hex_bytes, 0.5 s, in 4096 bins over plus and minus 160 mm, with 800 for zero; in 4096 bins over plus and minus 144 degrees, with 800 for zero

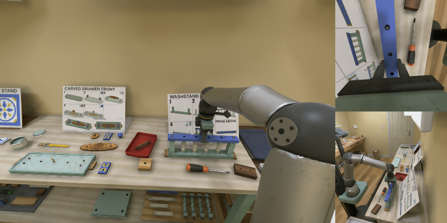R 172 456 506, 0 100 0, -5 0 -100, 33. Camera 583, 0 52 86, 100 0 0

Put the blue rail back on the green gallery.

82281081B800800800FF3
